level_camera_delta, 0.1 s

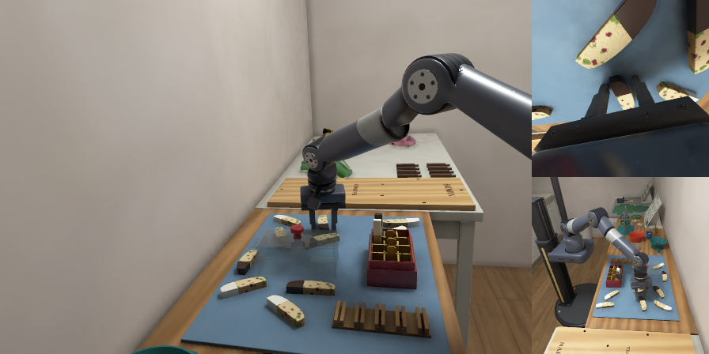R 119 440 1024, 2 96 28, -100 0 8, 42. Base. Camera 463, -2 27 96, 100 8 0

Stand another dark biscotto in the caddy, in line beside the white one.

R500500499500500500482 B500500500
